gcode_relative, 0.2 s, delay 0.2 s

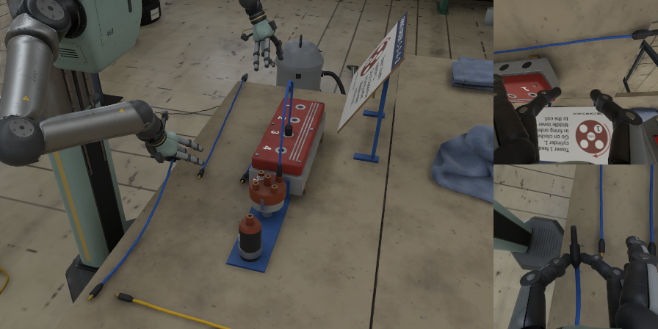R 307 -103 882, -1 56 -83, 97 21 13, 9, tips 0 -15 143, 23 82 144, 0 13 145, -23 86 142. L 490 420 1004, 47 -10 -88, 22 98 0, 45, tips 0 32 145, 23 -103 129, 0 -31 146, -23 -102 129. Base. Camera 865 -1123 1682, -25 77 -59, 95 30 -1

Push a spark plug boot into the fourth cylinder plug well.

T1 G91 G1 X16.5 Y30.3 Z15.6 A-4.8 B-4.9 C4.9 S0.0
T1 M100 (thumb) 0.0 0.6 -0.2
T1 M100 (index) 0.0 0.5 -0.9
T1 M100 (middle) 0.0 -0.4 -0.4
T1 M100 (ring) 0.0 -2.5 1.1
T2 G91 G1 X0.1 Y0.3 Z-0.2
